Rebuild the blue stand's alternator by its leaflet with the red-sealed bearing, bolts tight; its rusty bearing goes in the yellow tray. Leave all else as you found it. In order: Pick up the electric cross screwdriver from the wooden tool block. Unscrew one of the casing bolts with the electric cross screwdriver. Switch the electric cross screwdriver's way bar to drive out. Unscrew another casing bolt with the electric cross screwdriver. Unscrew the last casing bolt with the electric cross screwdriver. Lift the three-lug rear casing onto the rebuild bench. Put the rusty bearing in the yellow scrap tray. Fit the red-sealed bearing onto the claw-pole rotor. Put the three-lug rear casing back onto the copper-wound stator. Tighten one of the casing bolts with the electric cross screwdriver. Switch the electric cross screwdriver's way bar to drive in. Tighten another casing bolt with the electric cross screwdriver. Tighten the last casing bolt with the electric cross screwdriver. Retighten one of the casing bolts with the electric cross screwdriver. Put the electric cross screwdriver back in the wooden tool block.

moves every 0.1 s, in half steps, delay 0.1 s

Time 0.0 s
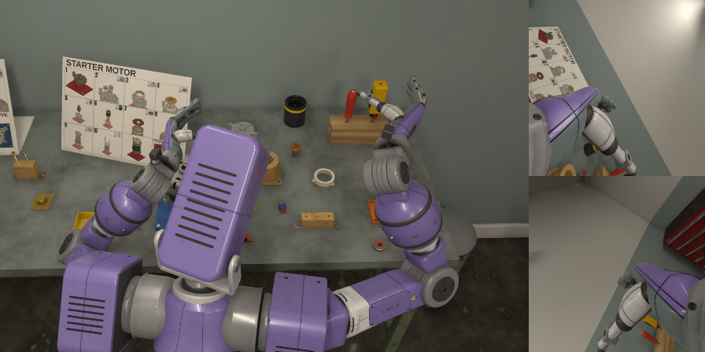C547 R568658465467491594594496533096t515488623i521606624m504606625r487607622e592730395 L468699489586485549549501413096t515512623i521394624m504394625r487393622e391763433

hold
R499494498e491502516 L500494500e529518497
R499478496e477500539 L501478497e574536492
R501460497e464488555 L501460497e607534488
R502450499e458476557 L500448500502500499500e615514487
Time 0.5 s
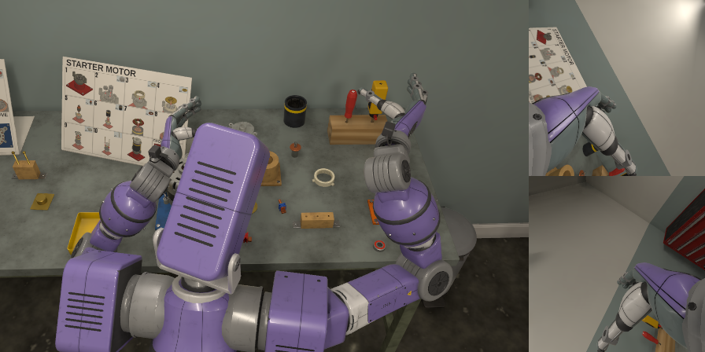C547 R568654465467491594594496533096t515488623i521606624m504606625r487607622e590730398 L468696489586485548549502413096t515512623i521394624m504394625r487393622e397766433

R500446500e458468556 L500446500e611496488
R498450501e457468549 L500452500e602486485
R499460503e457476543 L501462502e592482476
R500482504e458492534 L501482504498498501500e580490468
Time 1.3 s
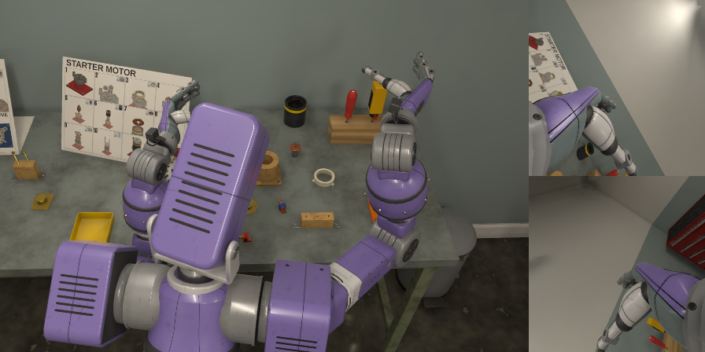C547 R568643465467491594594496533096t515488623i521606624m504606625r487607622e575723415 L468684489586485549550502413096t515512623i521394624m504394625r487393622e432765426

hold
B500499501
B500497503
B500494507
B500490511
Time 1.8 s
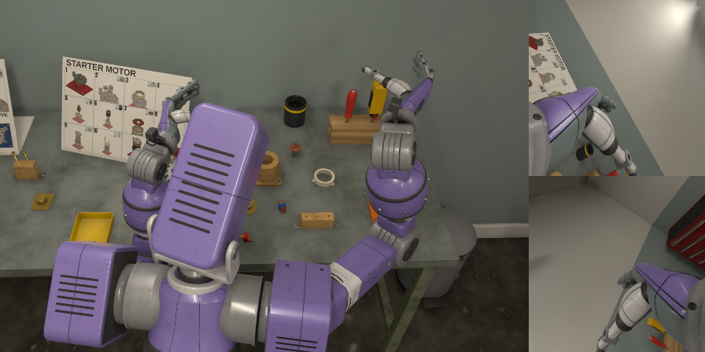C547 R568643466466491594594496533096t515488623i521606624m504606625r487607622e575723415 L468684489586485549550502413096t515512623i521394624m504394625r487393622e432765426

B500486514
B500483518
B500480521
B500477525
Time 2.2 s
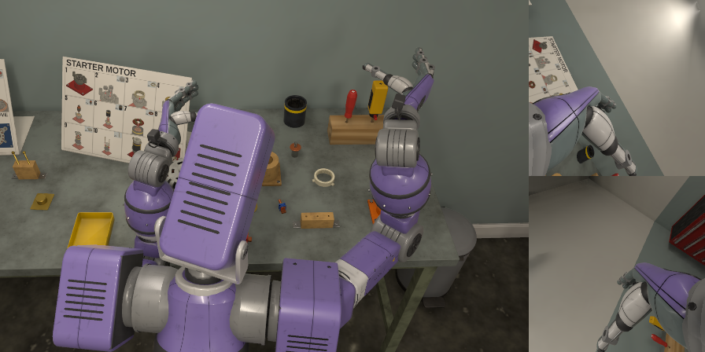C547 R569643469463491592593496537096t515488623i521606624m504606625r487607622e578722418 L468684488584485552553502415096t515512623i521394624m504394625r487393622e434765424

B501475527
B501472531
B501469533
B501467535
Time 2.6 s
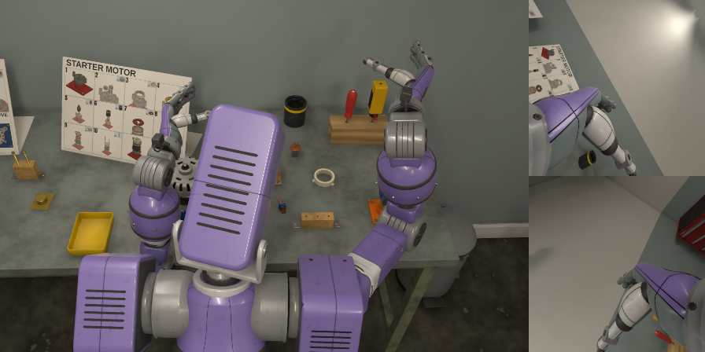C547 R569643475456491589590496544096t515488623i521606624m504606625r487607622e582722426 L467684487579485559560502420096t515512623i521394624m504394625r487393622e438765420

B501466537
B501464540
B501462541
B501460542
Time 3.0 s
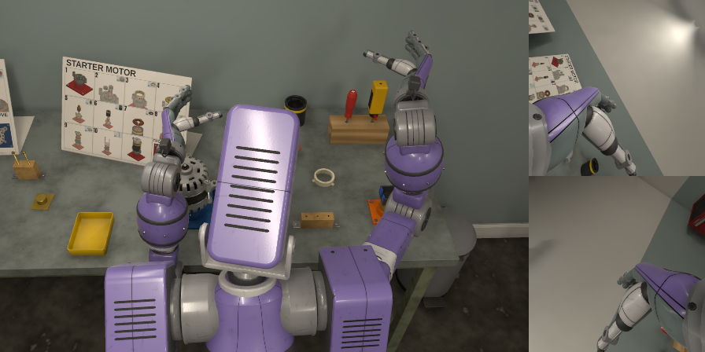C547 R569643483447491584585496553096t515488623i521606624m504606625r487607622e588722436 L467684484573485567568502427096t515512623i521394624m504394625r487393622e445765415

B501459544
B501459545
B501459544
B502459544
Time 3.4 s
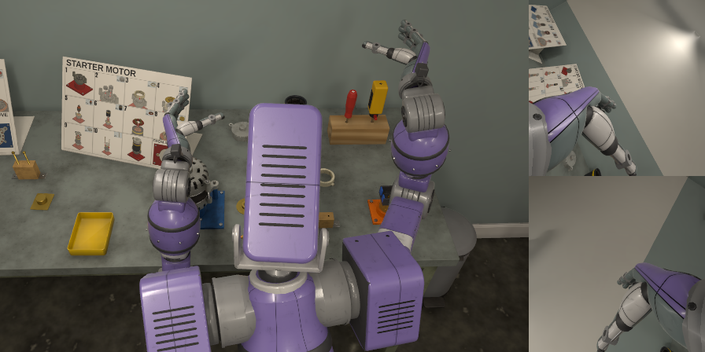C547 R569643493437491577577496563096t515488623i521606624m504606625r487607622e592722448 L467684482564485575576502435096t515512623i521394624m504394625r487393622e454765410

B502458545
B502459544
B501459545
B501461543
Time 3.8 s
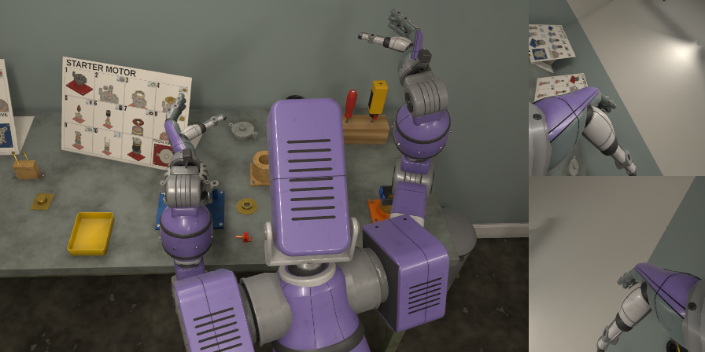C547 R567643504427491568569496573096t515488623i521606624m504606625r487607622e596722462 L467684479554485583584502446096t515512623i521394624m504394625r487393622e463765406

B501462541
B501464538
B501465538
B501467536
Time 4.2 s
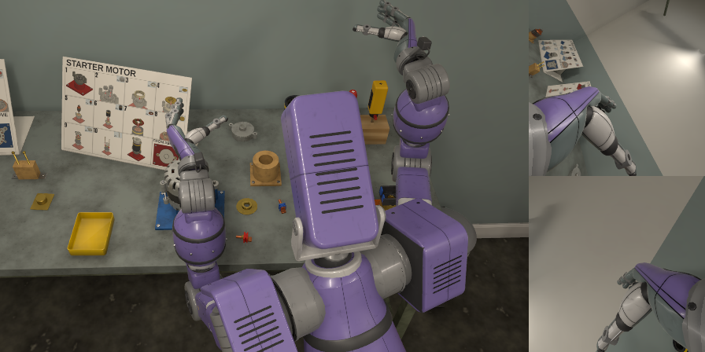C547 R563643512420491559560496580096t515488623i521606624m504606625r487607622e597722475 L467684476544485589590502456096t515512623i521394624m504394625r487393622e472765403

B501469533
B500472530
B500474527
B500477525
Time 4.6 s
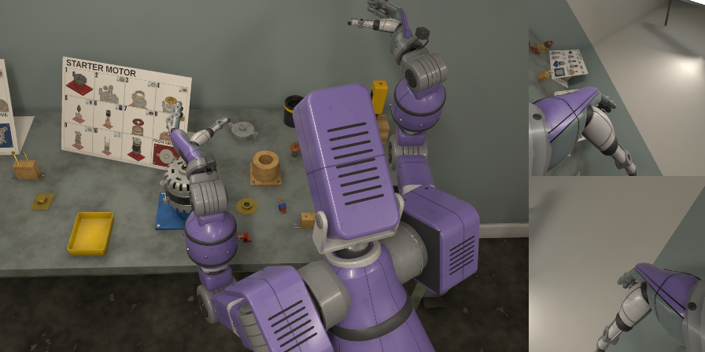C547 R560643520414491551552496586096t515488623i521606624m504606625r487607622e597722485 L468684474535485593594502465096t515512623i521394624m504394625r487393622e480765402

B500480522
B500484518
B500486515
B500490511
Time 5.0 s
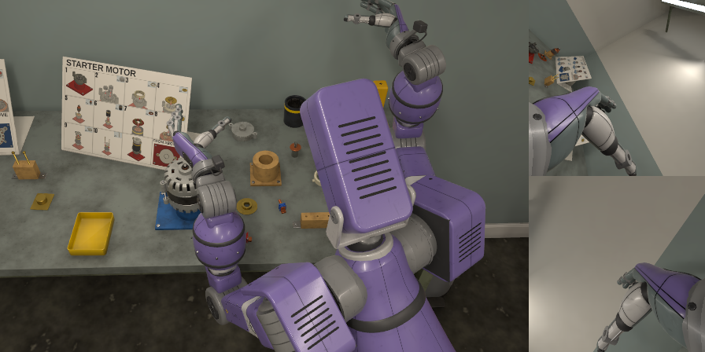C547 R557643524411491545545496589096t515488623i521606624m504606625r487607622e597722493 L468684473528485595596502472096t515512623i521394624m504394625r487393622e486765401

B500493507
hold
hold
hold
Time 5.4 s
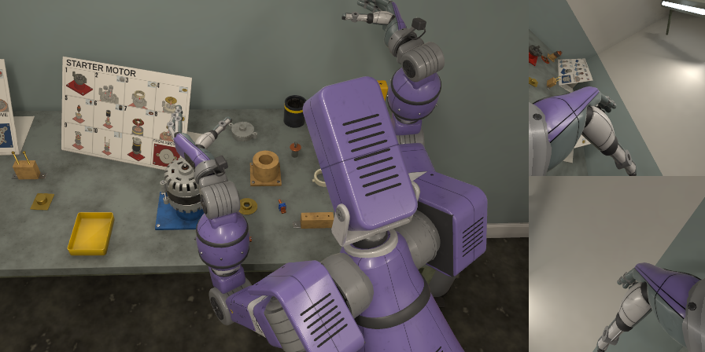C547 R557643526410491543544496590096t515488623i521606624m504606625r487607622e597722495 L469684472527485595596502473096t515512623i521394624m504394625r487393622e487765402

hold
hold
R523532518498496490500t500501500i500499500m500499500r500499500 L486518487488508508500e446496458
R543562536495490481500t500506501i500494501m500493500r500493500 L472534475479516515500e410492420
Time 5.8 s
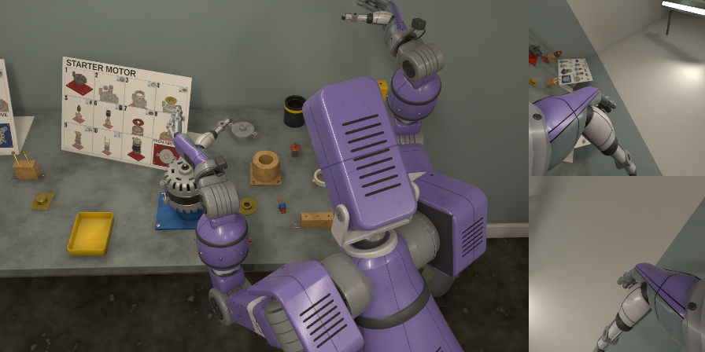C547 R556643525410491543544496590096t515488623i521606624m504606625r487607622e597722494 L469684472527485595596502473096t515512623i521394624m504394625r487393622e487765401

R555578545495488476500t500511501i500489501m500488500r500488500 L462542467472520519500
R555576545495488476500t500508501i500488501m500488500r500488500 L467540466472522519500
R554578547493488475500t500506500i500495500m500495500r500495500 L472538464471522518500
R555576545493488475500t500505500i500496500m500496500r500496500 L477536462471522516500
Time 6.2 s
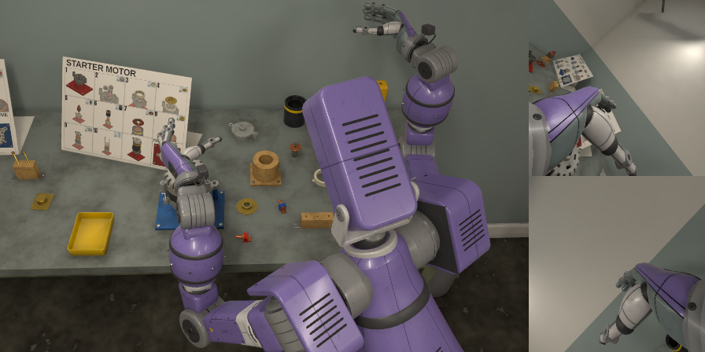C547 R567659534407508535535493593081t515498624i521593626m504594625r488594622e610734490 L462694466541508591591507459096t515512623i521394624m504394625r487393622e468762382

R555578545493488475500t500511501i500496500 L482534455472522519500
R555578545493488475500t500502500i500499500r500498500 L490530452472522519500
R552578546493488475500t500510500i500495500m500497500r500499500 L496526448472520519500
R554578547493488475500t500497500i500501500m500499500 L501522446471520518500
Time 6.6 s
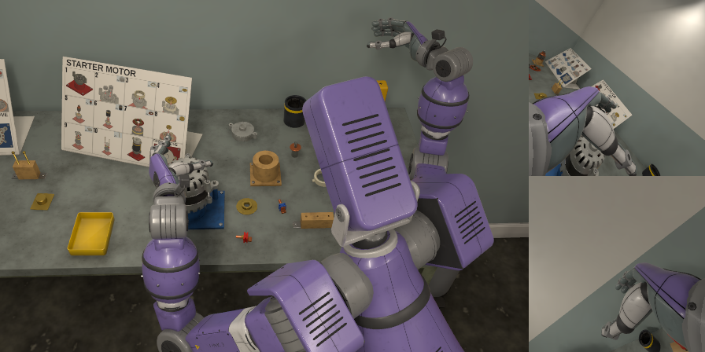C547 R577674542407523527526492596070t515505625i521590626m504592625r488592622e616738486 L460701458550528582583509445096t515512623i521394624m504394625r487393622e461758373

R554576547493490475500t500497500 L504522445471522518500
R552576546495490476500 L504522445472522519500
R552578546495488476500 L504524445472522519500
R550578545493488475500 L506522446471522518500
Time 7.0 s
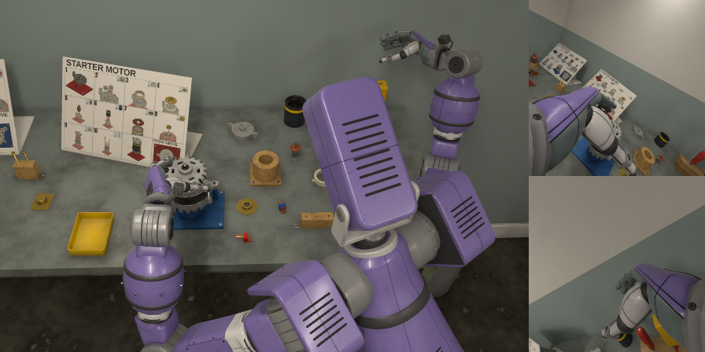C547 R588691552410540518517493598072t515503625i521591626m504590625r488591622e623740483 L460706446556550566573507432096t515512623i521394624m504394625r487393622e454752363

R552578546493488475500 L506522444471522518500
R552580546493490475500e520480500 L505522448473520517500
R552580546493490475500 L503514467483514510500
R550576545496490474500 L501504487
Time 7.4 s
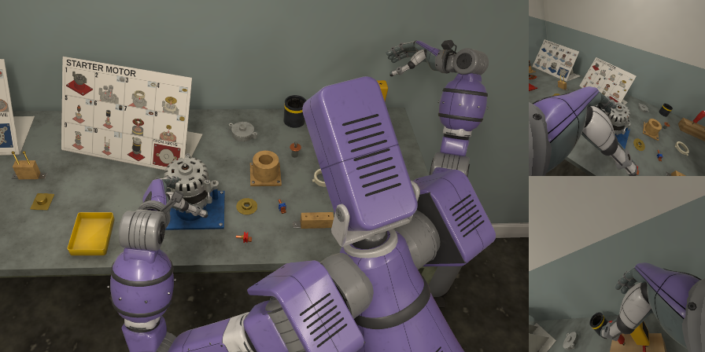C547 R599707560417555508507496600073t515503625i521591626m504591625r488591622e628737482 L462712434557568546562501421096t515512623i521394624m504394625r487393622e450745355

R548574544495488476500
R546568539494490478500
R530544526497494486500
R516522513499498491500
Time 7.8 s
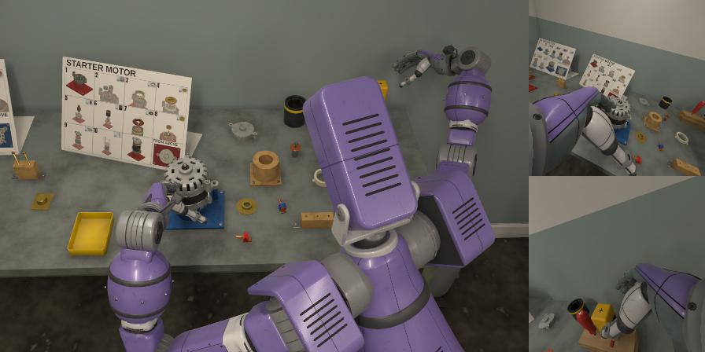C547 R610723569427568498498500600073t515503625i521591626m504591625r488591622e631729483 L462712432557570542560500420096t515512623i521394624m504394625r487393622e450744354

hold
hold
hold
R480520500
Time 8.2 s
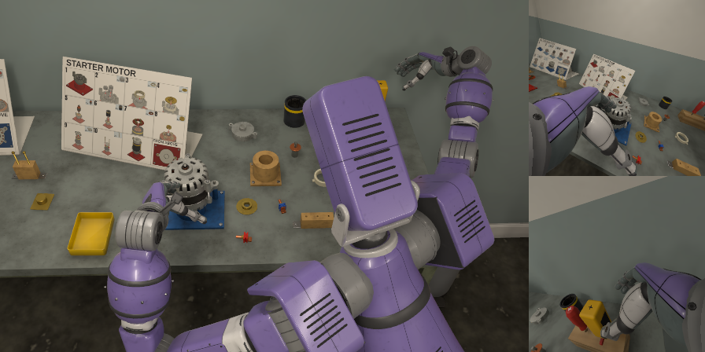C547 R612726570429571497496500600073t515503625i521591626m504591625r488591622e632727484 L462712432557570542560500420096t515512623i521394624m504394625r487393622e450744354

R461538501
R451548499
R457542499
R461538499
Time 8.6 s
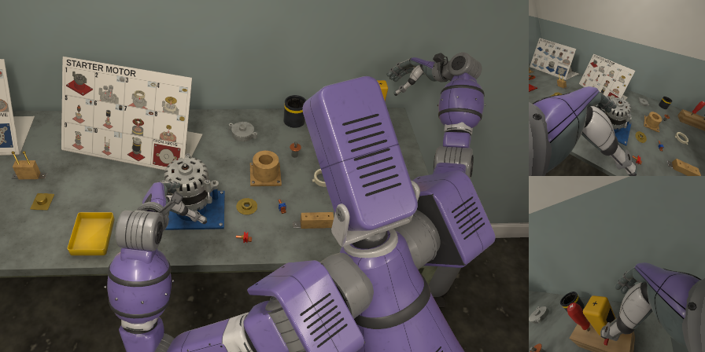C547 R604733570429571498497500600073t515503625i521591626m504591625r488591622e629736482 L462712432557570542560500420096t515512623i521394624m504394625r487393622e450744354

R463534500
R466532499
R470530498
R481520498
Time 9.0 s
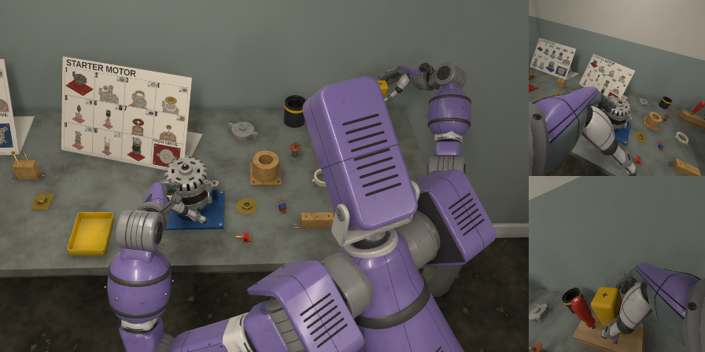C547 R598739570429571498497500600073t515503625i521591626m504591625r488591622e626740481 L462712432557570542560500420096t515512623i521394624m504394625r487393622e450744354

hold
hold
hold
Rt502514500i500486500m500485500r500486500
Rt503529500i500482500m500486501r499483500
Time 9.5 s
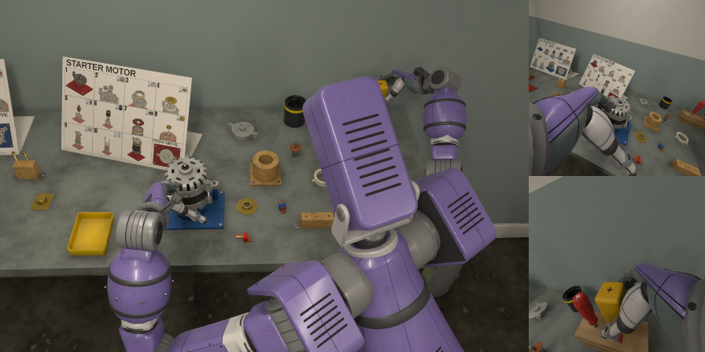C547 R596742570429571498497500600073t515503625i521591626m504591625r488591622e626742481 L462712432557570542560500420096t515512623i521394624m504394625r487393622e450744354

Rt504537497i500483500m500486500r499484500
Rt504537493i500489500m500488500r500486500
Rt504539487i500489499m500489499r501489500
Rt502539487i500485498m500485498r501486499
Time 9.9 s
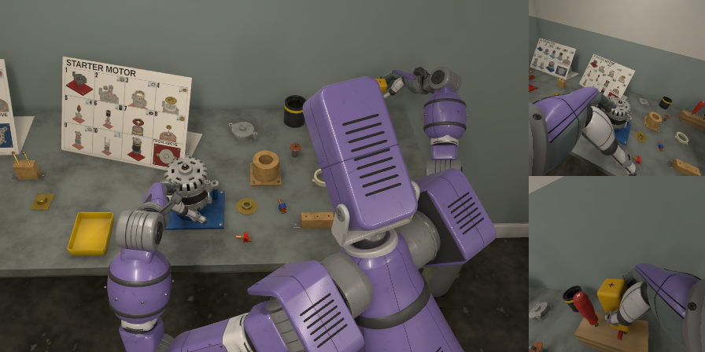C547 R596742570429571498497500600037t519525626i521577626m504577626r487575622e626742481 L462712432557570542560500420096t515512623i521394624m504394625r487393622e450744354

Rt501540486m500485497r501485498
Rt499541485
Rt499542484r502487497
Rr502488497
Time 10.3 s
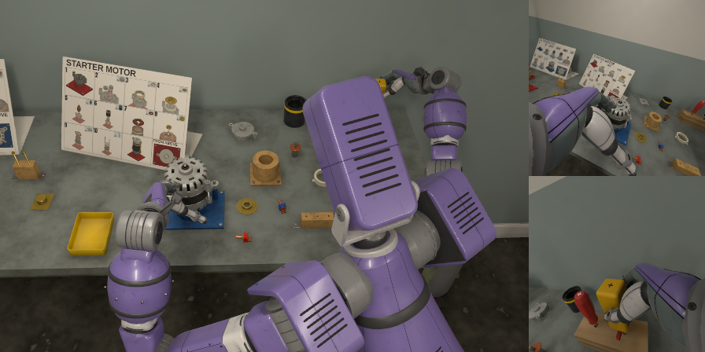C547 R596742570429571498497499600035t519525627i521576627m503575627r486573624e626742481 L462712432557570542560500420096t515512623i521394624m504394625r487393622e450744354

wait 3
R504488495502500501500 L502500542503508493500e500506537
R509474489506500502500 L502498583507516483500e502508572
R510454491506502502500 L504498604509520478500
R505442493 L505496602512518477500
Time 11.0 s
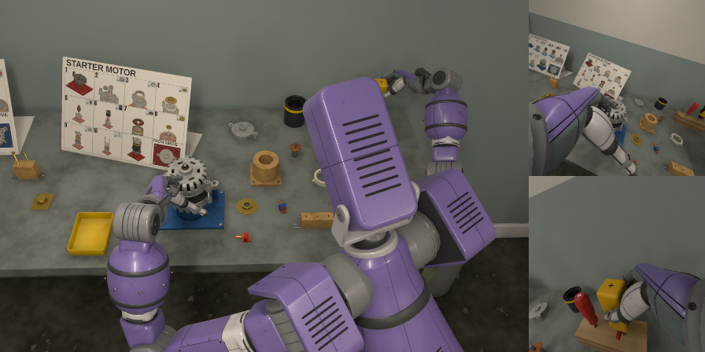C547 R596740569429571500497497600035t519525627i521577627m503575627r487573623e626743480 L462712440563566540555498417096t515512623i521394624m504394625r487393622e450745362

R504428495 L505496602512518477500
R503428499499498502500 L504496604511518479500
R503424499 L503498606511518479500
R497424497 L504498604512518477500
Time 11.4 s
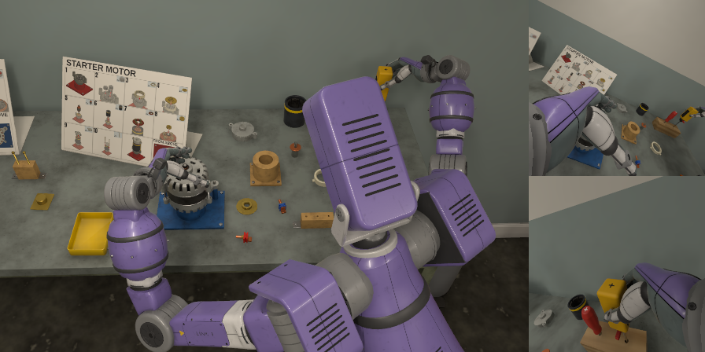C547 R597727568429570501497496600035t519525627i521577627m503575628r487573623e628737482 L464710461578552535542497409096t515512623i521394624m504394625r487393622e453745379

R477428484500498500500 L505498602512518477500
R452442469500496500500 L506496603511518479500
R429460452500496500500 L504496604509518478500
R416472442500496500500 L504498597509518478500
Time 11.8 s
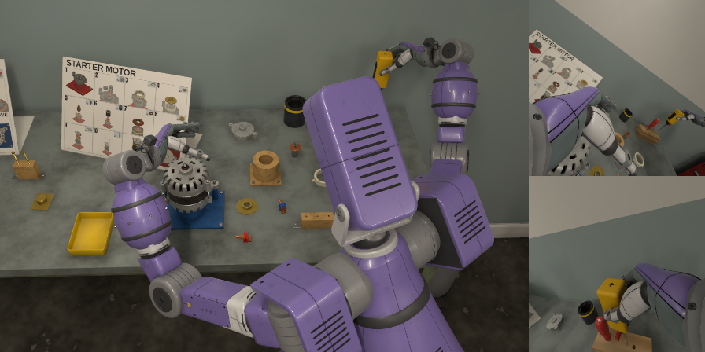C547 R593713565429570499496496600035t520526627i521577627m503575628r487573623e627731485 L465709481589536526528498404096t515512623i521394624m504394625r487393622e458741396

R408480439500496500500 L504500562508510486500
R405480438500494500500e466526503 L502500525
R407478437
R407476437499494502500
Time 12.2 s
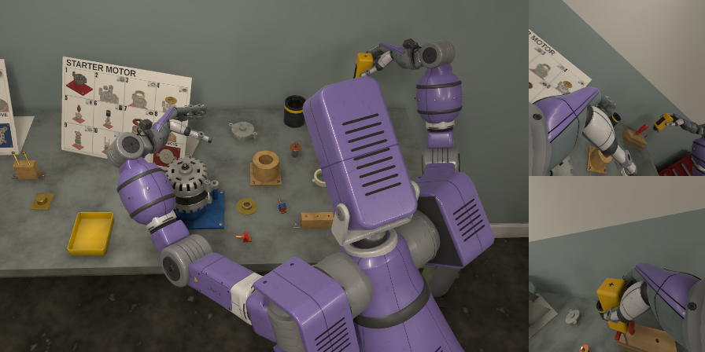C547 R575709554429570498493496600035t520526627i521577627m503575628r487573623e622736486 L466709495595526519520500402096t515512623i521394624m504394625r487393622e462733408

R410478440
R408480439499494502500
R409480438
R410478440500496500500
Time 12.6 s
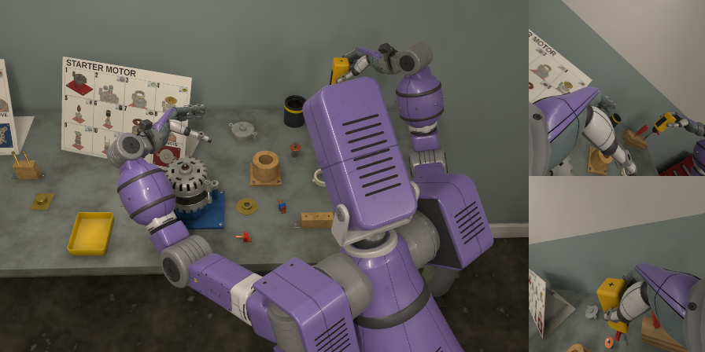C547 R553704539429570495490496599035t520526627i521577627m503575628r487573623e612737488 L466709495595526520520500402096t515512623i521394624m504394625r487393622e462734408

R408478439500494500500
R407478439e460480513
R409480438500496500500e460478513
R411478438500496500500
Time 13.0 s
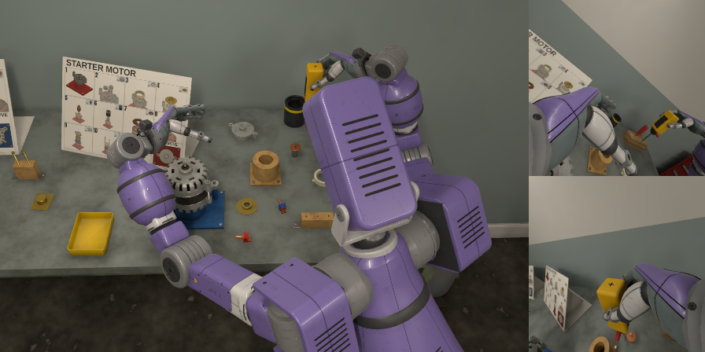C547 R534700526429570494487496599035t520526627i521577627m503575628r487573623e602733491 L466709495595526520520500402096t515512623i521394624m504394625r487393622e462734408

R411478438500494500500e445474511 L500500500
R407476439499494502500e448466510
R410480440e443468506
R408480439500496500500
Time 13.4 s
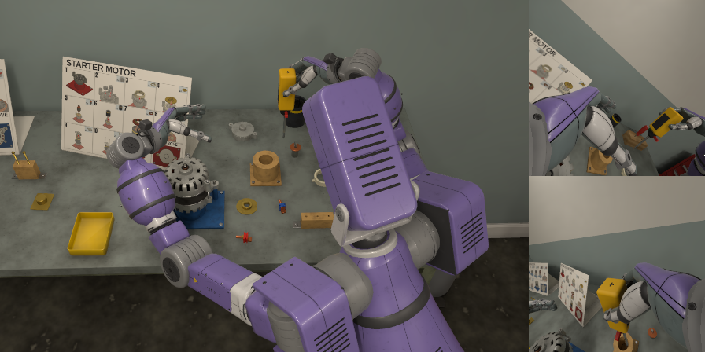C547 R515696514429570491484497599035t520526627i521577627m503575628r487573623e590727493 L466709495595526520520500402096t515512623i521394624m504394625r487393622e462734408

R411478438502494501500
R409478438
R414480442500496500500
R421480447500496500500
